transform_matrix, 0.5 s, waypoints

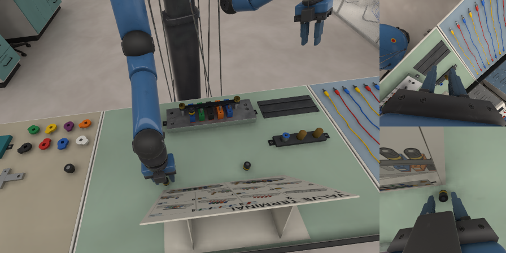R 529 -305 37, 0 0 -100, -20 -98 0, 42. L 342 333 264, 31 14 -94, 86 39 34, 31. Base. Camera 807 -270 659, -58 16 -80, 35 93 -7
right matrix: 0.979 -0.202 0.002 0.529 -0.202 -0.979 -0.003 -0.305 0.003 0.003 -1.000 0.037; gripper: 0.042
left matrix: -0.409 0.859 0.309 0.342 0.912 0.386 0.138 0.333 -0.001 0.338 -0.941 0.264; gripper: 0.031
base: 0.000 0.000 0.000

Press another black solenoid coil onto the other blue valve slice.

right matrix: 0.980 -0.198 0.001 0.530 -0.198 -0.980 -0.003 -0.305 0.001 0.003 -1.000 0.025; gripper: 0.013
left matrix: -0.409 0.859 0.309 0.342 0.912 0.385 0.138 0.333 -0.001 0.338 -0.941 0.264
